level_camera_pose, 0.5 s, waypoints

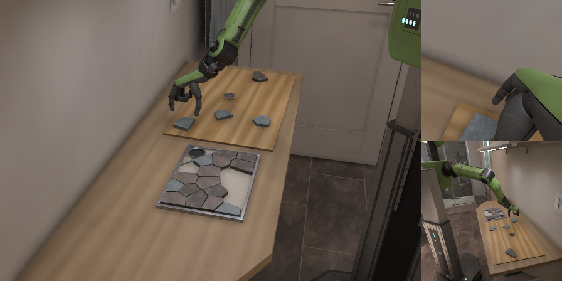R -78 664 1249, -9 98 -19, -93 -1 38, 45, tips 15 5 124, 15 88 125, 7 44 74, -10 40 66. Base. Camera 732, 0 53 85, 100 -1 0
R480666562491598481407499538045t500500500i500500500m500500500r500500500 B500500500

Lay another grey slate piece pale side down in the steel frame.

R480678564492598481408500538045t500499500i500499500m500500499r500500499
